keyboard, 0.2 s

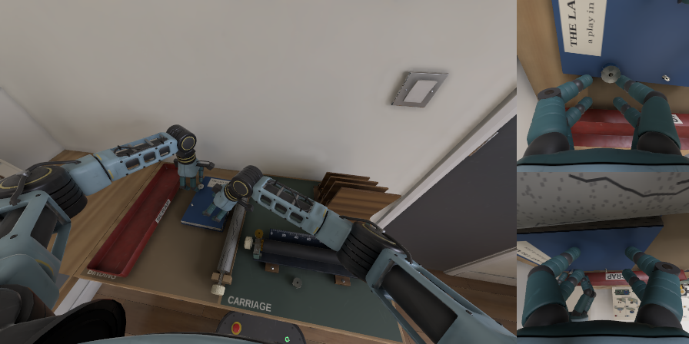R -153 541 336, -57 81 16, -27 0 -96, 60, tips 18 -38 131, 19 38 131, -19 38 131, -19 -38 131. L -254 549 444, -9 100 1, -9 0 -100, 30, tips 18 24 131, 19 -22 131, -19 -24 131, -19 24 131. Base. Camera 586, 0 73 68, 100 0 0

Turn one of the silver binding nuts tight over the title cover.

R> x15 L> d2 s7 q25 x1
